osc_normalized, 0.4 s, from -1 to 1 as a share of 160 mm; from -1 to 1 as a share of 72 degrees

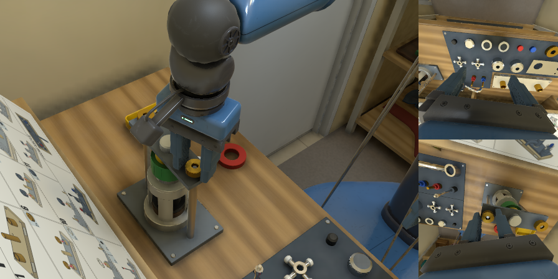R 680 -48 199, 0 0 -100, 46 -89 0, 33. L 467 221 184, 28 0 -96, 0 100 0, 94. Base. Camera 916 297 703, -41 -54 -73, -84 54 6

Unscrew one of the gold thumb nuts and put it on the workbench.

[0.000, 0.000, 0.000, 0.000, 0.000, 0.000, 0.70, 0.000, 0.000, 0.000, 0.000, 0.000, 0.000, -1.00, 0.000, 0.000, 0.000]
